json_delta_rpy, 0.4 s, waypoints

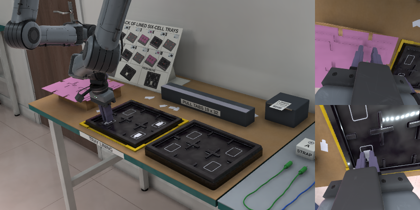R 114 85 22, 14 0 -99, -1 -100 0, 12. L 268 299 101, 20 0 -98, 0 -100 0, 24. Base. Camera -727 -1087 732, 62 66 -42, 70 -71 -7

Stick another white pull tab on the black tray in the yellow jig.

{"right": {"position": {"x": 1.7, "y": 0.4, "z": -7.6}, "rotation": {"roll": -0.3, "pitch": 7.8, "yaw": 0.0}}, "left": {"position": {"x": -0.1, "y": -0.1, "z": 0.0}}}
